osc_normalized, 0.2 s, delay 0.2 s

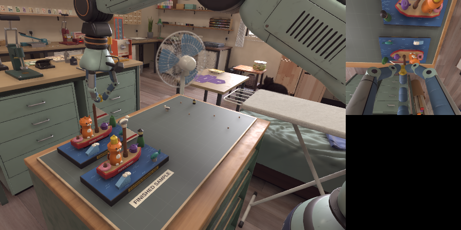R 675 60 195, 6 1 -100, 46 89 4, 11, tips 0 -14 145, 11 6 146, -12 6 146. Base. Camera 149 404 433, 51 -74 -44, -80 -60 6

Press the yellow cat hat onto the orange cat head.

[0.029, 0.054, -0.127, 0.000, 0.000, 0.000, 0.52, 0.000, -0.015, 0.012, 0.015, 0.009, 0.022, -0.013, 0.006, 0.022, 0.000, 0.000, 0.000]
